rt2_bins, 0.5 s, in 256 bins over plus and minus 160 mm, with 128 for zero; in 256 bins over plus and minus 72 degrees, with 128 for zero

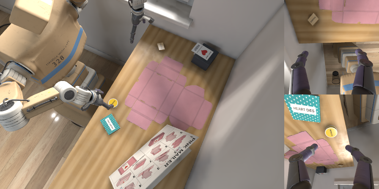R 427 -122 118, 17 37 -91, -91 43 0, 76, tips 0 -47 146, 0 46 146. L 416 275 229, -1 0 -100, 0 -100 0, 126, tips 0 75 146, 0 -74 147. Base. Camera 755 -367 1152, -15 32 -93, 89 45 1

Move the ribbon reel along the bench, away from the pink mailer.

0 131 132 105 127 128 128 100 128 128 128 128 128 128 128 128 128 128 128 128 0 128 128 128 128 128 128 128 128 128
